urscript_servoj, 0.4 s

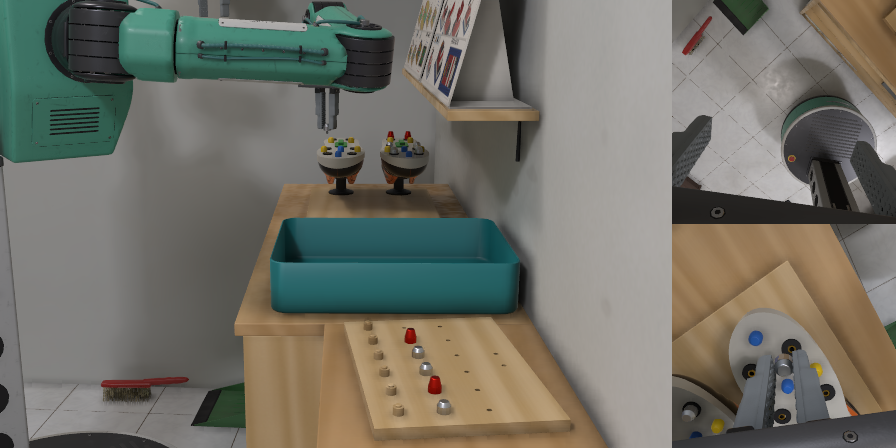R joints 85 30 -79 99 -92 100 -143, 579 -97 212, -1 -1 -100, -54 84 0, 15. L joints 143 53 -125 94 120 -98 34, 552 374 437, 0 0 -100, 0 -100 0, 110. Torso joints 610. Base. Camera -349 -1546 431, 53 81 -24, 84 -55 0
servoj([1.4890, 0.5195, -1.3786, 1.7352, -1.6138, 1.7379, -2.5030]) # right
rq_move(221) # right
servoj([2.4927, 0.9229, -2.1810, 1.6380, 2.0889, -1.7110, 0.5852]) # left
rq_move(0) # left
set_torso([0.610])
set_base([0.000, 0.000, 0.0000])

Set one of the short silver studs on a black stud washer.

servoj([1.4669, 0.4865, -1.4074, 1.6967, -1.6476, 1.6947, -2.6712]) # right
rq_move(255) # right
servoj([2.4939, 0.9233, -2.1804, 1.6369, 2.0902, -1.7130, 0.5845]) # left
set_torso([0.609])
